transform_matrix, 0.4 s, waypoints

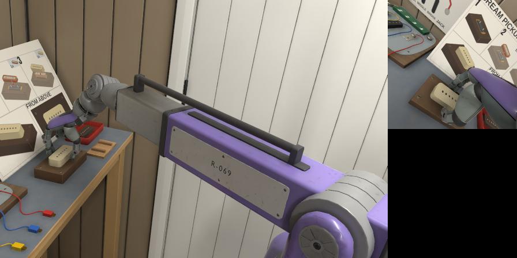R 748 -150 51, 1 -2 -100, 97 22 0, 49, tips 15 15 121, 24 79 123, 6 79 123, -9 30 75, -18 31 65. Camera 98 520 570, 35 -84 -41, -89 -44 14
matrix: -0.224 0.975 0.006 0.748 0.974 0.224 -0.023 -0.150 -0.024 0.000 -1.000 0.051; gripper: 0.049; thumb: 0.015 0.015 0.121; index: 0.024 0.079 0.123; middle: 0.006 0.079 0.123; ring: -0.009 0.030 0.075; little: -0.018 0.031 0.065

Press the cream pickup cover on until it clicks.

matrix: -0.228 0.974 0.006 0.744 0.973 0.228 -0.023 -0.151 -0.024 0.001 -1.000 0.084; thumb: 0.015 0.014 0.122; index: 0.024 0.080 0.123; middle: 0.006 0.081 0.123; ring: -0.009 0.031 0.078; little: -0.018 0.032 0.071
